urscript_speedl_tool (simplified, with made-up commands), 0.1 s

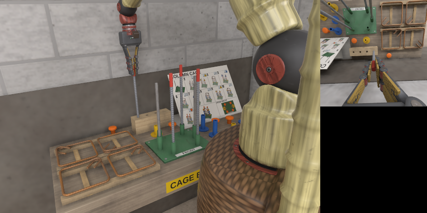R -137 196 1038, 0 100 0, -88 0 -47, 11. Base. Camera 518, -2 35 94, 100 5 0

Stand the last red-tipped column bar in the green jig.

speedl(in_tool([0.000, 0.000, 0.000, 0.00, 0.00, 0.00]), a=5)
rq_move(255)
set_base([0.000, 0.000, 0.00])
